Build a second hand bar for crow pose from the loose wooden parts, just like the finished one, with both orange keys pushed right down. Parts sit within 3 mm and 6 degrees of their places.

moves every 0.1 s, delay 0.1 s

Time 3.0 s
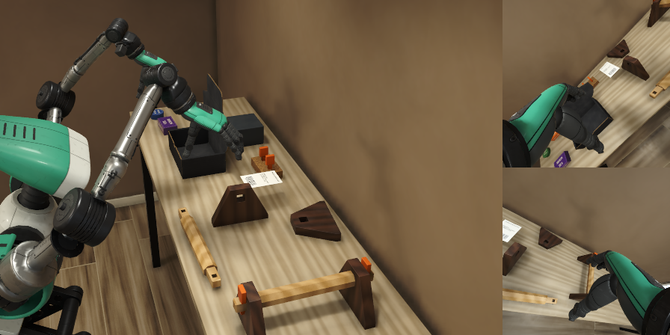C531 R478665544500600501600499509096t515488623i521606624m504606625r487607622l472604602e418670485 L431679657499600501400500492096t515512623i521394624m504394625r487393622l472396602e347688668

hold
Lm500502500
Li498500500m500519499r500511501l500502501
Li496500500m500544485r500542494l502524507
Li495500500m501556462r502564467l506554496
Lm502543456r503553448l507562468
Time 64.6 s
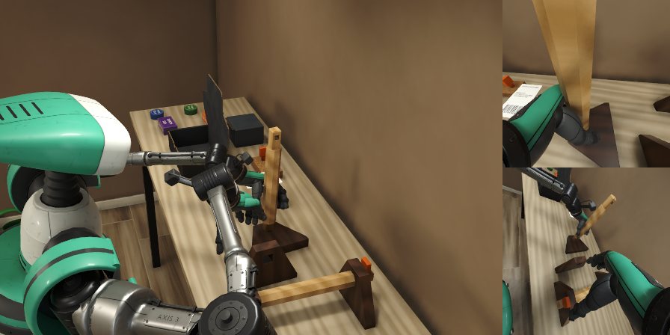C531 R491692503500600501541499591096t515488623i521606624m504606625r487607622l472604602e497658396 L516733581536584460427499431068t515494624i521412625m504411625r488411622l473411609e396702597

L492500507494503496500
L489500510489504493500
L488501512486505491500
L491501511485506490500
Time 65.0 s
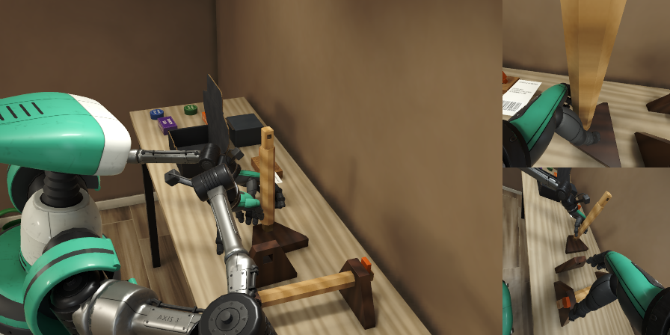C531 R491692503500600502541498591096t515488623i521606624m504606625r487607622l472604602e497658396 L513733583541575448424497435068t515495624i521412625m504411625r488411622l473411609e390700598

L495501508485506489500
L497501506484505489500
L499502504484505490500
L500502503484506490500
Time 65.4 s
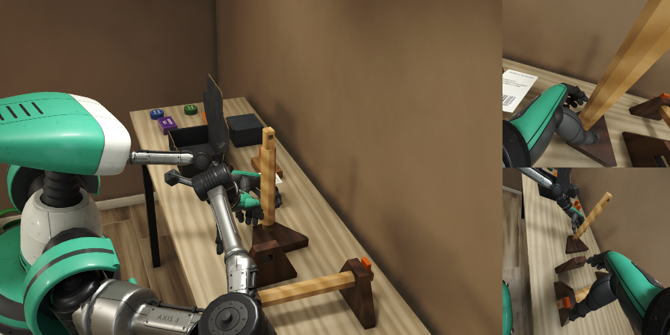C531 R491692503500600502541498591096t515488623i521606624m504606625r487607622l472604602e497658396 L511733586546554429418495443068t515495624i521412625m504411625r488411621l473411609e384701598

L500502503485506490500
L499502503485506489500
L499502503484506489500
L499503502484506489500
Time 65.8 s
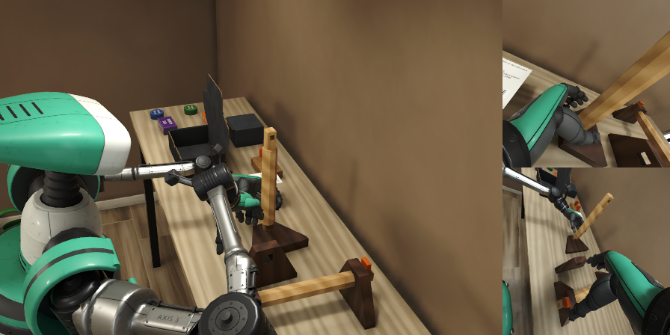C531 R491692503500600501541498591096t515488623i521606624m504606625r487607622l472604602e497658396 L511733587545529416413496452068t515495624i521412625m504411625r488411621l473411609e387713592

L500503501485505490500e517519484
L500503501488504492500
L500501501491503494500
L500500500495502497500
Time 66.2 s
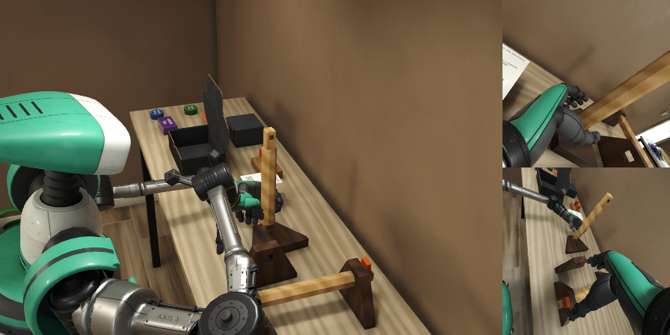C531 R491692503500600501541498591096t515488623i521606624m504606625r487607622l472604602e496658396 L511734587541505409409499459068t515495624i521412625m504411625r488411621l473411609e393722585

hold
hold
L500500500
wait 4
L500500498t500495500i500505500m500505500r500505500l500506500
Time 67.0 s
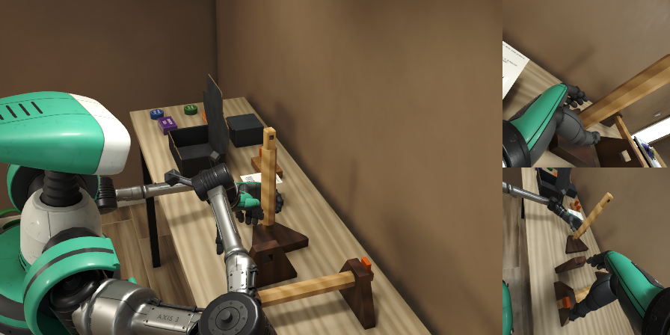C531 R491692503500600501541498591096t515488623i521606624m504606625r487607622l472604602e496658396 L511733587540502408408499460068t515495624i521412625m504411625r488411621l473411609e395723584

L501501496500500499500
L502501496500499499500t500495500i500505500m500505500r500505500
L502501496t500496500i500505500m500505500r500505500l499505500
Lt500496500i500505500m500505500r500505500l500506500
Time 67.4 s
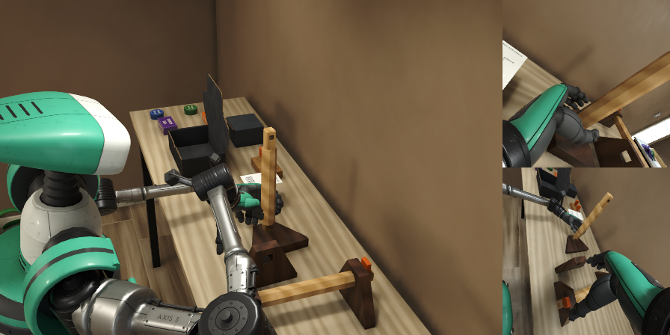C531 R491692503500600501541499591096t515488623i521606624m504606625r487607622l472604602e496658396 L512734586541502409409500459058t515490624i521417625m504416625r488416621l473417609e395724583

Lt500496500i500505500m500505500r500505500l500506500
Lt500496500i500505500m500505500r500505500l500506500
Lt500496500i500505500m500505500r500505500l500505500
Lt500496500i500505500m500505500r500505500l500505500
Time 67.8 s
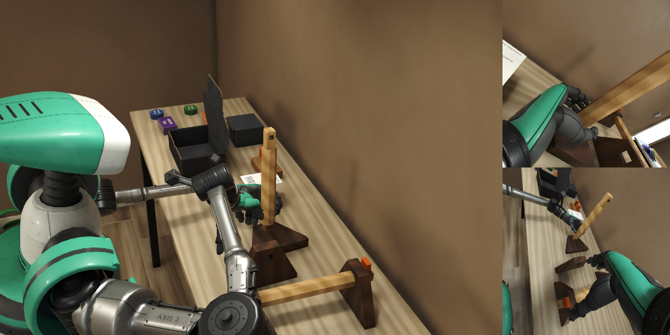C531 R491692503500600501541498591096t515488623i521606624m504606625r487607622l472604602e496658396 L512734585541502409409500459047t515485624i521423625m504423625r488422622l473425609e395724583

Lt500496500i500505500m500505500r500505500l500505500
Lt500496500i500505500m500505500r500505500l500505500
Lt500495500i500505500m500505500r500505500l500505500
Lt500495500i500505500m500505500r500505500l500505500
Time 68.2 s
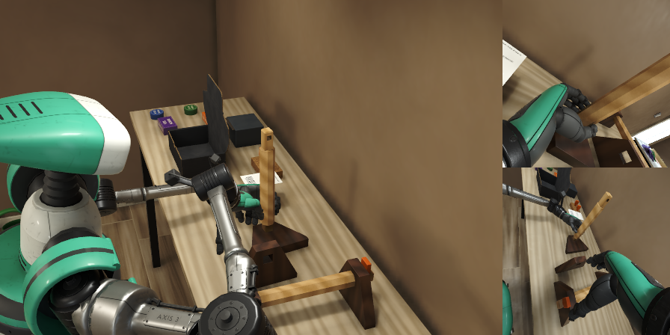C531 R491692503500600501541498591096t515488623i521606624m504606625r487607622l472604602e496658396 L512734585541502409409500459037t515481624i521429625m504429626r488428622l473431609e395724583

Lt500495499i500503499m500502499r500501500l500501500
Lt501483496i500508498m500504498r500502499
Lt502472492i500513496m500507497r500504499
Lt502469490i500516495m500509497
Lt502469490i499517495m500510497l500501500
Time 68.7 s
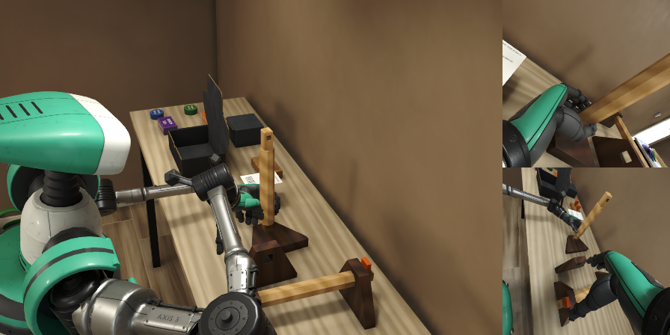C531 R491692503500600501541498591096t515488623i521606624m504606625r487607622l472604602e496658396 L512734585541502409409500459033t515478624i521431625m504430625r487429622l473433609e395724583

Lr501505499
hold
hold
L502498497502500502500
L504496494505499505500
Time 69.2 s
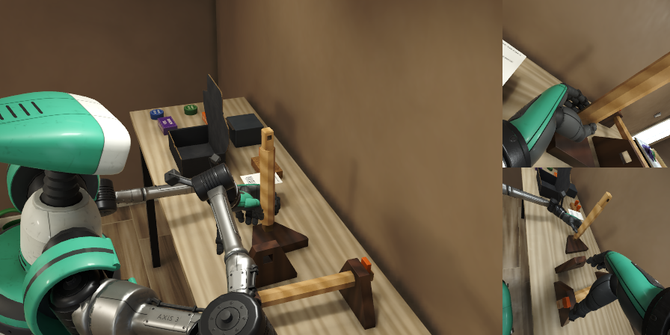C531 R491692503500600501541499591096t515488623i521606624m504606625r487607622l472604602e496658396 L512734585541502409409500459032t515478624i520431625m504430625r488430622l473434609e395724583

L504492491509499506500
L505488488512500505500
L506487486513500506500
L506488486513500506500
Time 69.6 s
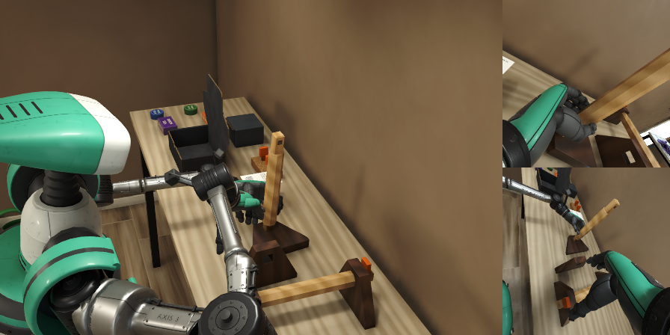C531 R491692503500600501541499591096t515488623i521606624m504606625r487607622l472604602e497658396 L514731581541519411409499458032t515478624i520431625m504430625r488430622l473434609e393720587

L506489486512500506500
L506490486512500506500
L506492485513500506500
L506493485513500506500
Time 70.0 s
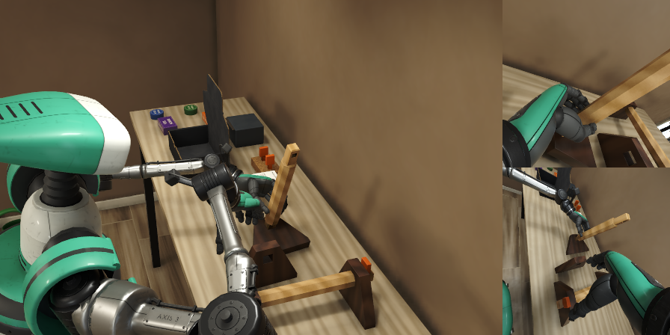C531 R491692503500600501541499591096t515488623i521606624m504606625r487607622l472604602e496658396 L517728576539539416409499458032t515478624i520431625m504430625r488430622l473434609e392711593

L506494484513500506500
L506495484513500506500
L507496484512500506500e511484506
L507497484512500506500
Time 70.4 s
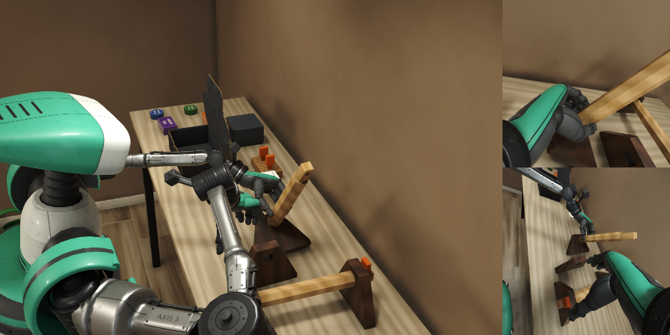C531 R491692503500600501541499591096t515488623i521606624m504606625r487607622l472604602e497658396 L520726569535557426410499457032t516478624i520431625m504430625r488430622l473434609e395703597

L506499484513500506500
L507500483513500507500
L507501483513500507500
L507502483512500506500
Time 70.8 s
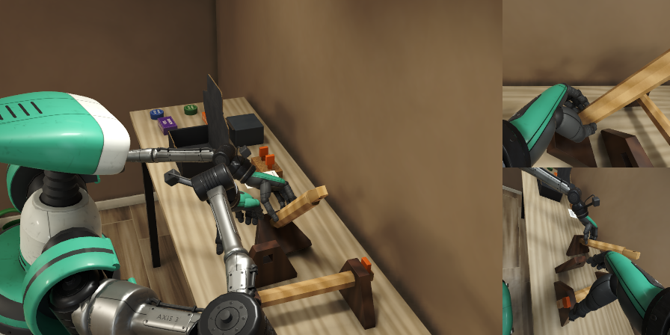C531 R491692503501600501541498591096t515488623i521606624m504606625r487607622l472604602e497658396 L523725563529573438410499457032t516477624i520431625m504430625r488430622l473434609e402699597

L506504484512500506500
L506505484513499507500
L506506484513499507500
L506507484512500507500
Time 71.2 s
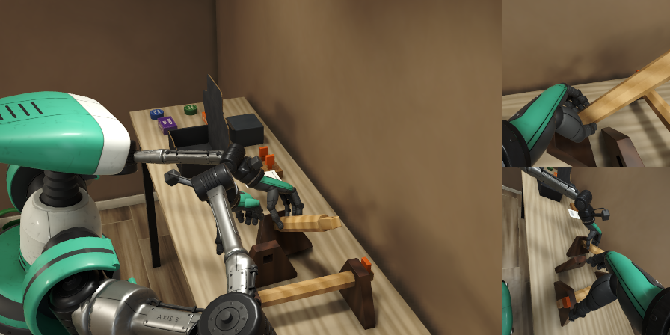C531 R491692502500600501541498591096t515488623i521606624m504606625r487607622l472604602e497658396 L526726556522586454410500457032t516477624i520431625m504430625r488430622l473434609e411698595

L506508485512500507500
L506508486513500507500
L505505487513500506500
L505500489512500505500
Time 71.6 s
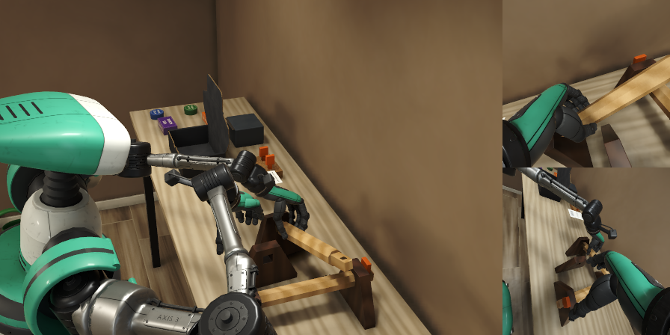C531 R491692503500600501541499591096t515488623i521606624m504606625r487607622l472604602e497658396 L528730551513595472410500457032t516478624i520431625m504430625r488430621l473434609e421698591

L503491493512500506500
L500482498512500506500
L498476503512500505500
L496475506512500505500
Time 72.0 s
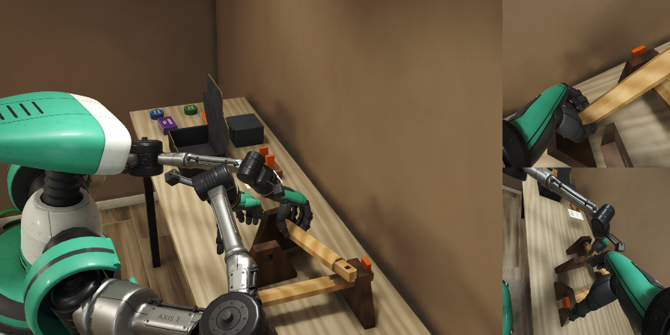C531 R491692503500600501541499591096t515488623i521606624m504606625r487607622l472604602e497658396 L529726550505599490410500456032t516478624i520431625m504430625r488430622l473434609e430694587

L496477506510500505500e510482498
L497482505508500504500e507485499
L498490503t500470490r499505499l500501500e504492499
hold
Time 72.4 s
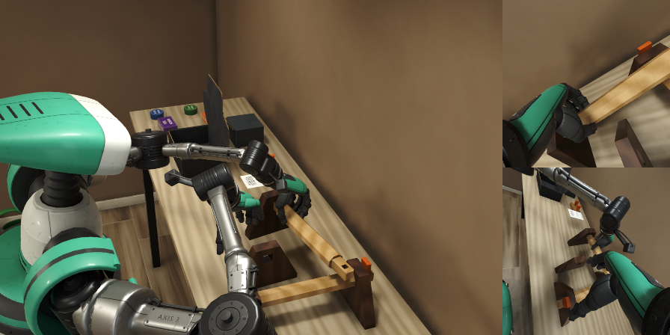C531 R491692503500600501541499591096t515488623i521606624m504606625r487607622l472604602e497658396 L527718553499600503410501456032t516478624i520431625m504430625r488431622l473434609e434687586

L499497500
L499498500501500500500
hold
L500498499
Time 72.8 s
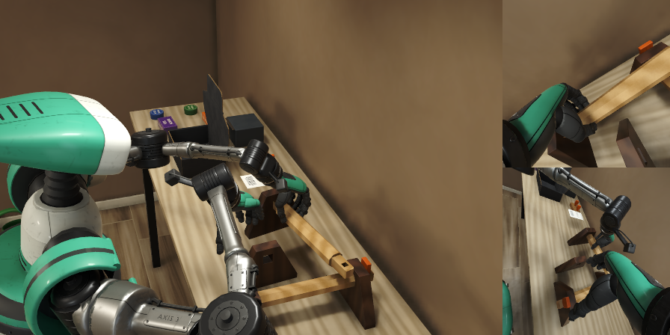C531 R491692503500600501541499591096t515488623i521606624m504606625r487607622l472604602e497658396 L527718553499600504410501456032t516478624i520431625m504431625r487431622l473435609e434687586

hold
hold
hold
Ri499500500m500496500
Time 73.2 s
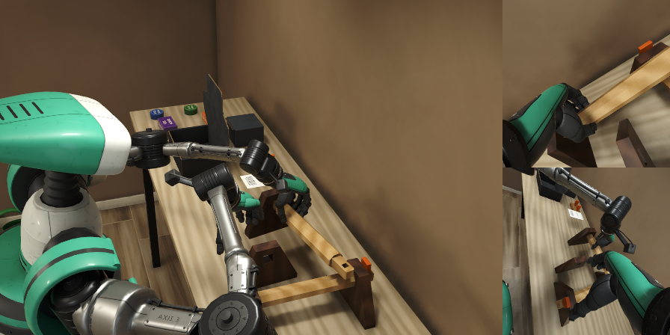C531 R491692503500600501541499591096t515488623i521606624m504606625r487607622l472604602e497658396 L527718553499600504410501456032t516478624i520431625m504431625r487431622l473435609e434687586

Ri497500500m500476497r500484501l500495502 Lt499470490l500501500
Ri496500500m501449480r500456492l502471507
Ri495500500m502444456r502437465l506442492
Rm502464456r503451448l507441464
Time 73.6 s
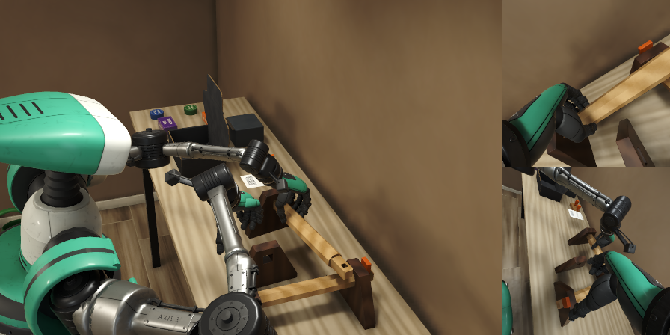C531 R491692503500600501541499591084t515488623i518605624m505568615r487576619l473587608e497658396 L527718553499600504410501456032t515478624i520431625m504430625r487431622l473436609e434687586

Rm501487472r502477456l505465455
Rm501497491r501496479l501491468
Rm500499495r500500495l500501486
Rr500500498
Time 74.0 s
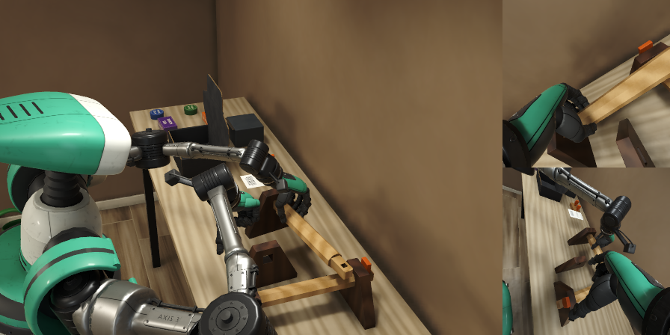C531 R491692503500600501541499591072t515488623i515605624m506544578r490539570l478539565e497658396 L527718553499600504410501456032t515478624i520431625m504430625r487431622l473436609e434687586

Rr500501496l501500496
Rr500500498
Rr500500498
Rr500500499
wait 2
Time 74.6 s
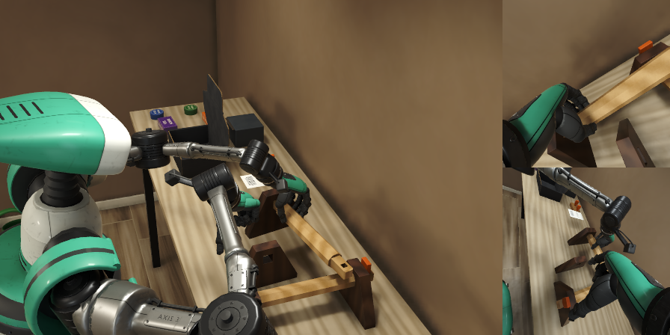C531 R491692503500600501541499591072t515488623i515605624m506544575r490540566l479539560e497658396 L527718553499600504410501456032t515478624i520431625m504430625r487431622l473436609e434687586

hold
Lt498470490i501517495r501506498
hold
hold
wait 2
